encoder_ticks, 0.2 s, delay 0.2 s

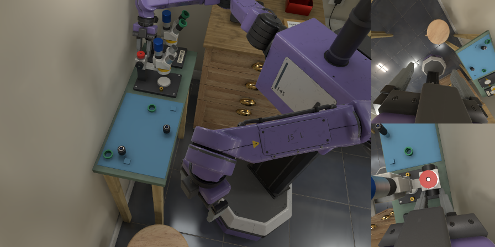R joints 111 112 65 88 -47 -91 -45, 354 -612 136, 29 31 -91, 72 -69 -1, 32. L joints 144 -1 23 63 18 -101 52, 576 113 405, 0 0 -100, 0 -100 0, 94. Torso joints 787. Camera 749 259 1012, -34 -44 -83, -84 53 6
3313,3324,2789,3051,1514,1012,1536,32,3691,2036,2314,2764,2258,903,2644,94,787

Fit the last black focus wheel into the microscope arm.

3313,3324,2789,3053,1514,1014,1538,43,3691,2036,2314,2764,2258,903,2644,94,787
